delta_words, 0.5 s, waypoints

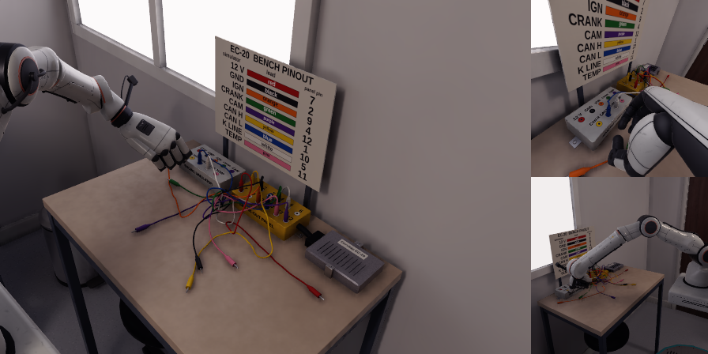R -226 714 1105, 23 90 37, 88 -3 -48, 4, tips 25 48 155, 25 85 157, 9 61 105, -14 57 94, -30 56 85. Base. Camera 778, 4 57 82, 100 -6 0

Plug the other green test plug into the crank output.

R left 3 down 6 tipaway 1 cw 1 tipleft 1 close 1t499500500i500499500m500501500r500500499l500500500 B500499500
